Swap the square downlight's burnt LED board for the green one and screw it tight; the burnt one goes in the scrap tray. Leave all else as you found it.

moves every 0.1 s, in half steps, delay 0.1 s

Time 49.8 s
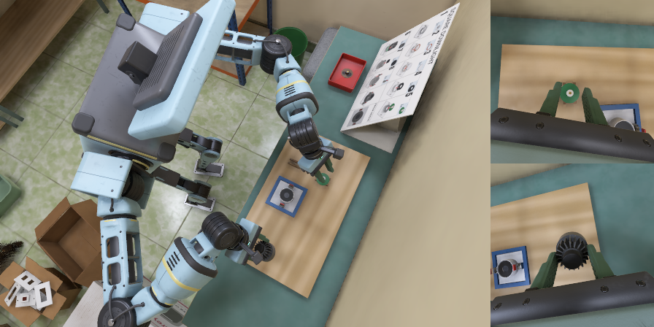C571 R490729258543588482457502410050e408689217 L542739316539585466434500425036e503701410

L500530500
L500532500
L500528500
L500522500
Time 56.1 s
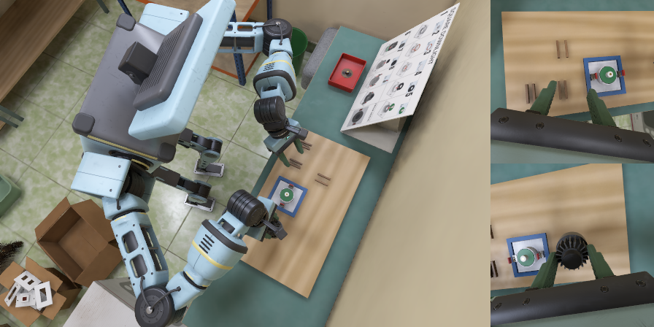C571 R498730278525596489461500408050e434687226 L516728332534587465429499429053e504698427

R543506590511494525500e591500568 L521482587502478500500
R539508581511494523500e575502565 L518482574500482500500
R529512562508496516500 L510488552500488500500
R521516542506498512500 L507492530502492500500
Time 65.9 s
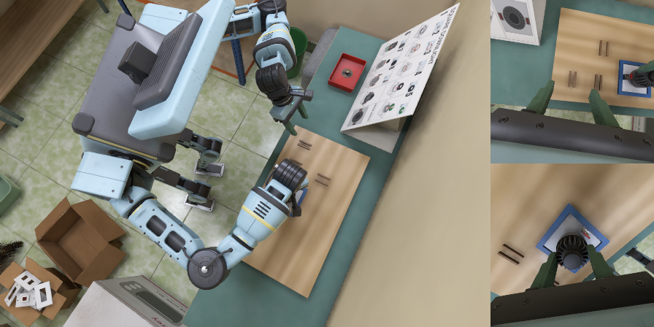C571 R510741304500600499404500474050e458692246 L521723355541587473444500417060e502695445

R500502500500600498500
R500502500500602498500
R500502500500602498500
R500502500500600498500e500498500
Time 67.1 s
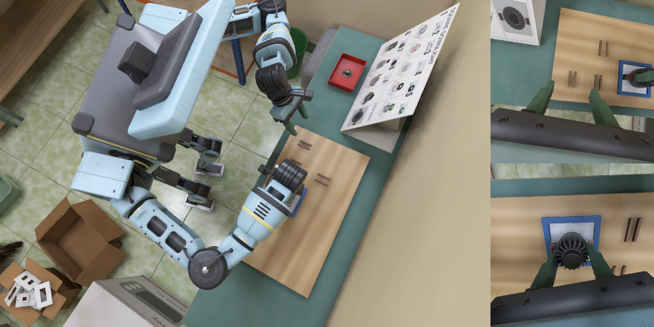C571 R510741304500600500546500589050e458694246 L521723355541587473444500417060e501695445

R500502500500600500500
R500502500500600500500
R500502500498600500500
R500502500498598500500
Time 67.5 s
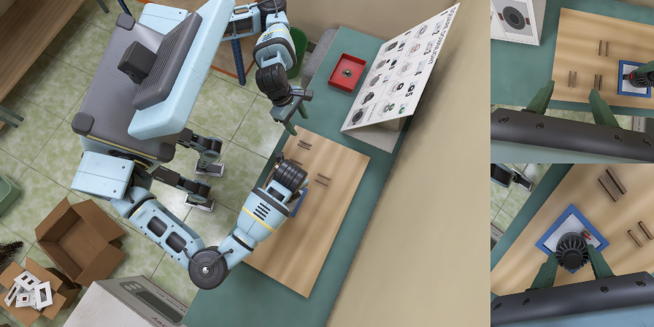C571 R510741304500600500595500532050e458695247 L521723355541587473444500417060e501695445

R500502500500582500500e499498498
R500502500500560500515
R500502500500534500510
hold
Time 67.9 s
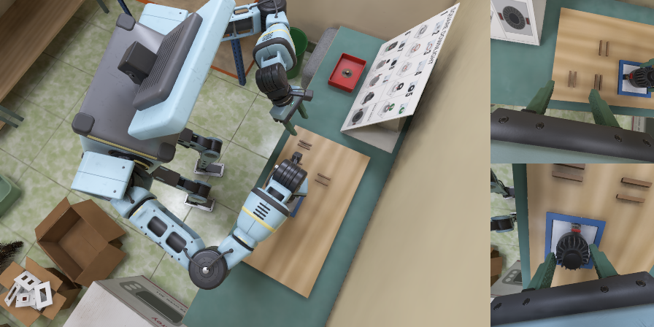C571 R510741304500600500599500486060e458695247 L521723355541587473444500417060e501695445

hold
R500500500500494500500
R500500500500474500500
R500500500498450500500
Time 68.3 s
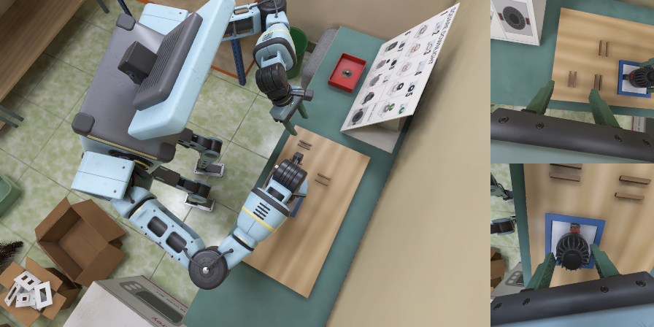C571 R510741304500600500600500494060e458695246 L521723355541587473444500417060e502695445

R500500500498424500500
R500498500500404500500
R500498500500396500500
R500500500500394500500
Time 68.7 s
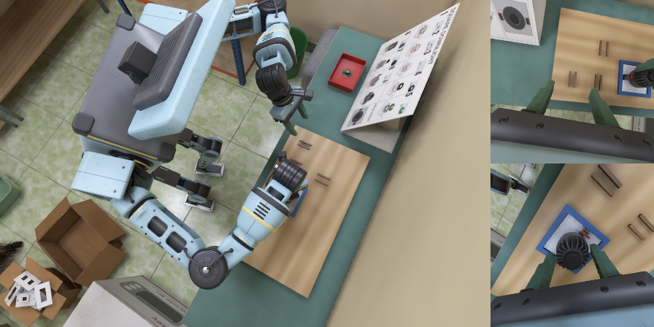C571 R510741304500600499582500558060e458695247 L521723355541587473444500417060e502695445

R500500500500394500500
R500500500500394500500e499490498
R500500500498394500500
R500500500498394500500
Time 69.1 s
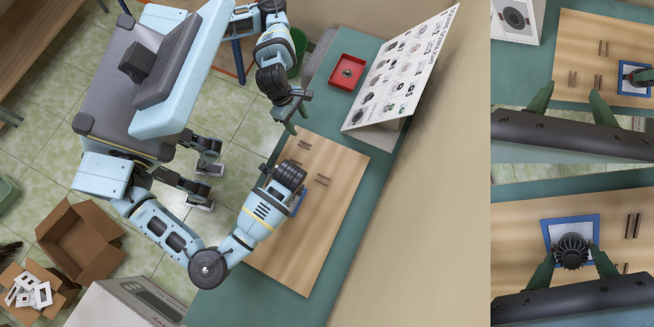C571 R510741304500600500524500597060e458694246 L521723355541587473444500417060e502695445

R500500500500394500500
R500500500500394500500
R500500500500396500500
R500500500500396500500
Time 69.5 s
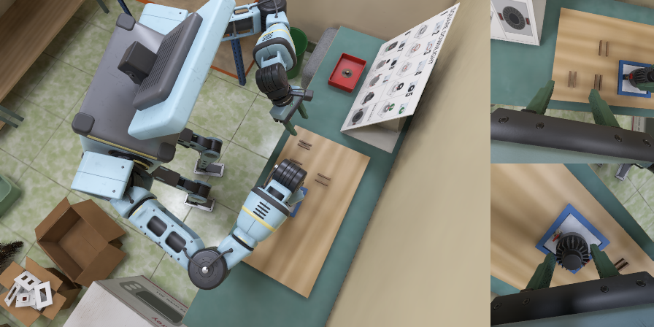C571 R510741304500600499438501579060e458693246 L521723355541587473444500417060e501695445

R502498500500394500500
R502498500500394500500e499490498
R500500500500394500500
R498500500498394500500
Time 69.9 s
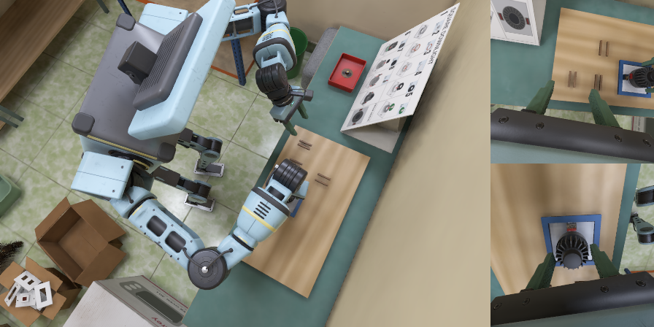C571 R510741304500600500400500509060e458692246 L521723355541587473444500417060e502695445

R498500500498394500500
R500500500500394500500
R500500500500394502500
R500500500500394500500
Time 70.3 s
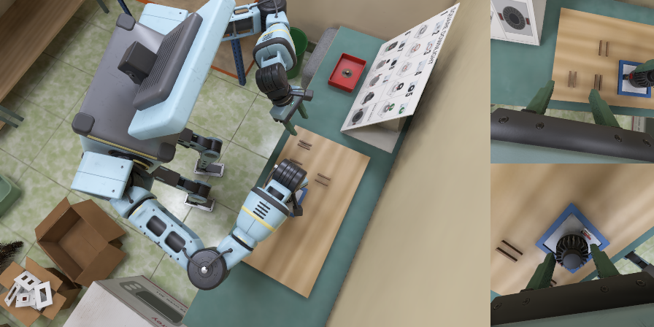C571 R510741304500600500418500442060e458692246 L521723355541587473444500417060e502695445

R500500500500394500500e500492500
R500500500498394500500
R502500500498396500500
R500500500500398500500
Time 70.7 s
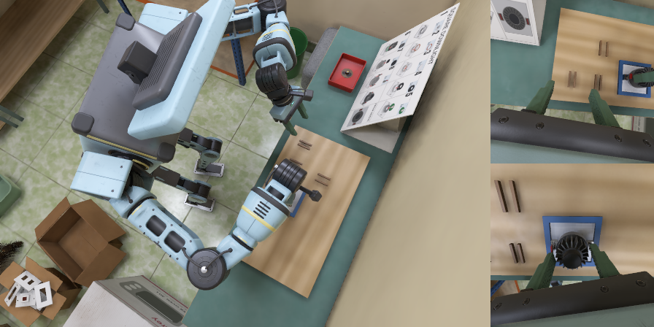C571 R510741304501600499486499401060e458691246 L521723355541587473444500417060e501694445

R500500500500414500500
R500500500500436500500
R500500500500466500500
R500500500500490500500
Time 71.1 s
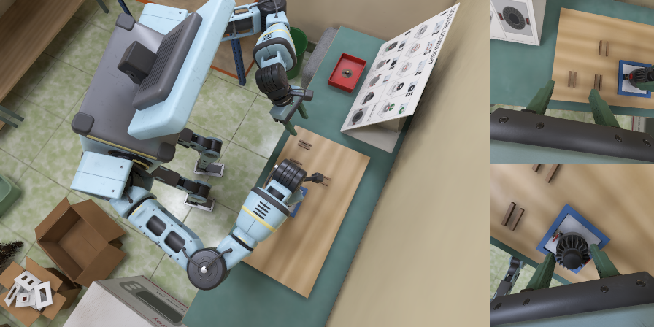C571 R510741304500600500543500410060e458692246 L521723355541587473444500417060e501695445

hold
R500500500500500500480
hold
hold
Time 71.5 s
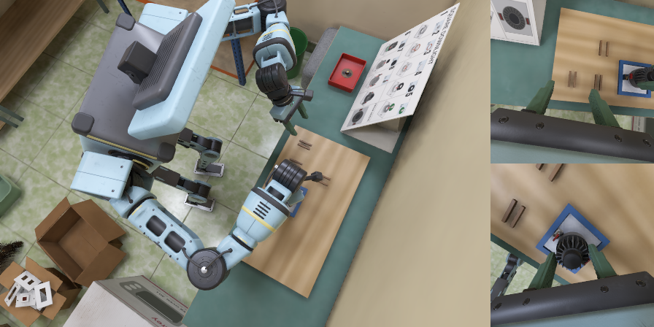C571 R510741304500600500544500410050e458692246 L521723355541587473444500417060e501695445

hold
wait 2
R500500500500526500500
R500500500500554500500
R500500500500578500500
